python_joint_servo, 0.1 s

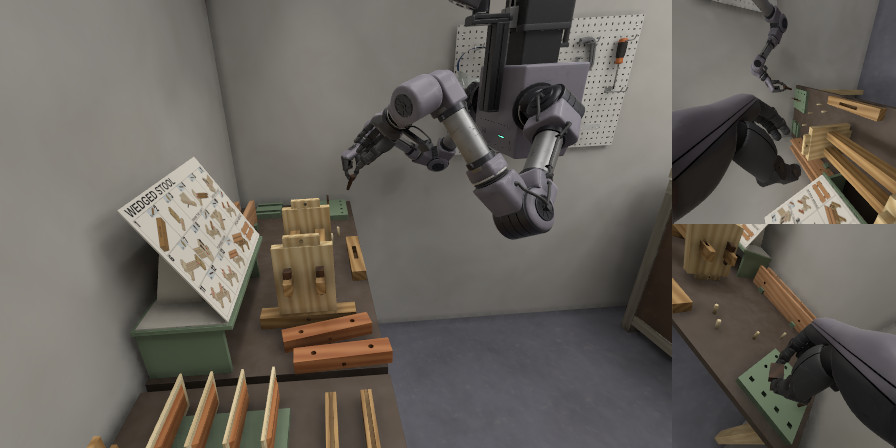R joints 11 36 119 43 -80 -1, 516 -356 984, 10 3 -99, 93 34 10, 7, tips 14 30 124, 21 58 125, 5 45 63, -12 43 56, -28 41 50. L joints 40 45 117 97 -94 -78, 525 277 1204, 67 -25 -70, 35 94 0, 46, tips 15 -16 124, 23 -77 125, 5 -77 125, -14 -78 122, -35 -78 109. Torso joints 624. Base. Camera 619 1123 1416, -2 -91 -40, -100 4 -5
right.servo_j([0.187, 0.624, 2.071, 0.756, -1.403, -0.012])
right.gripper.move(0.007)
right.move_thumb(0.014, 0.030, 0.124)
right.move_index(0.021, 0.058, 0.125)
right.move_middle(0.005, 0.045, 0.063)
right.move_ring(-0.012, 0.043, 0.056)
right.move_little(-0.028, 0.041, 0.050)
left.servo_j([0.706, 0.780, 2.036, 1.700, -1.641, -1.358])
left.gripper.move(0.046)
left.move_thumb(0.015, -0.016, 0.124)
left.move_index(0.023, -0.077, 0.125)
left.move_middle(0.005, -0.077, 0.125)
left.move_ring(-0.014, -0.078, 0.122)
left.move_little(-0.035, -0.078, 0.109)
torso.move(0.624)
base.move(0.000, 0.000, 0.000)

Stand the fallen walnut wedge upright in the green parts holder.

right.servo_j([0.205, 0.595, 2.034, 0.669, -1.428, 0.115])
right.gripper.move(0.000)
right.move_thumb(0.019, 0.047, 0.119)
right.move_index(0.020, 0.042, 0.119)
right.move_little(-0.027, 0.040, 0.051)
left.move_middle(0.005, -0.078, 0.125)
left.move_ring(-0.013, -0.078, 0.122)
left.move_little(-0.034, -0.077, 0.110)
